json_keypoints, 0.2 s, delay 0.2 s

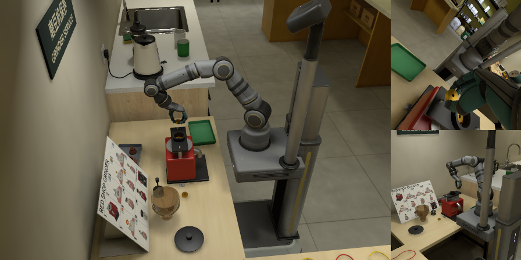R 414 -64 251, 1 0 -100, -100 9 -1, 20, tips 12 23 104, 19 56 105, 4 55 105. Base. Camera 433 1270 1252, -6 -78 -62, -100 8 -1
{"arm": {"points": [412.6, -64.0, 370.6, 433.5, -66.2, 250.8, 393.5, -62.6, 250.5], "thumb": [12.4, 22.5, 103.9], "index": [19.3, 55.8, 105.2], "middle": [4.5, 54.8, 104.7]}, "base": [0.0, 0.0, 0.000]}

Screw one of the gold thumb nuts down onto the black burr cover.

{"arm": {"points": [414.5, -64.8, 352.7, 427.9, -66.2, 232.8, 402.9, -63.9, 232.6], "thumb": [13.7, 42.7, 97.0], "index": [18.3, 44.2, 101.7], "middle": [4.4, 45.6, 101.0]}, "base": [0.2, -0.1, 0.000]}
